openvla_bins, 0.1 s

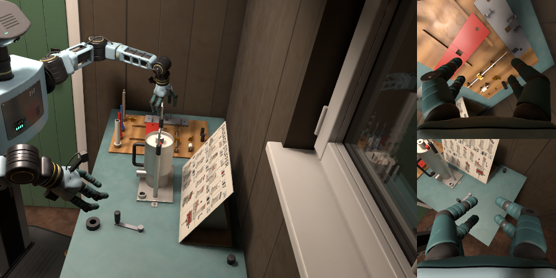R -291 144 1001, 48 41 77, 57 53 -63, 28, tips 19 -22 131, 19 22 131, -19 22 131, -19 -23 131. L -206 -148 1806, -2 75 66, 67 -47 57, 81, tips 19 49 131, 19 -49 131, -19 -49 131, -19 49 131. Base. Camera 1870, 13 -81 -57

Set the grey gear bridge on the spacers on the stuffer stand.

128 128 128 128 128 128 65 128 128 128 128 128 128 128 128 128 128 128 128 128 129 147 127 104 116 186 128 128 128 128 128 128 128 128 128 128 128 128 128 128 128
